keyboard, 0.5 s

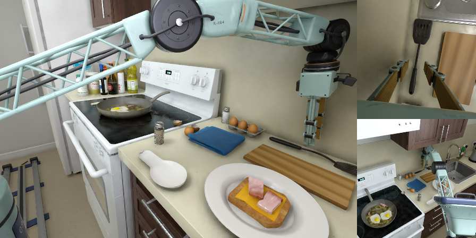R 511 263 578, 20 98 -1, -74 14 -65, 56. Base. Camera 1259, 2 35 94, 100 -4 0

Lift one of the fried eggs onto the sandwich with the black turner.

> d8 f40 s2 e1 x30
